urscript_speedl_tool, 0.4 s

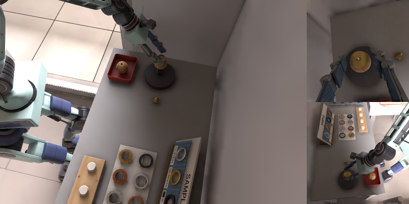R 42 791 624, 58 81 -10, -16 -1 -99, 53. Camera 952, 2 89 46, 100 -2 0

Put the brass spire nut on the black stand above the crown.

speedl(in_tool([0.014, 0.000, -0.019, 0.00, 0.00, 0.00]), a=5)
rq_move(153)
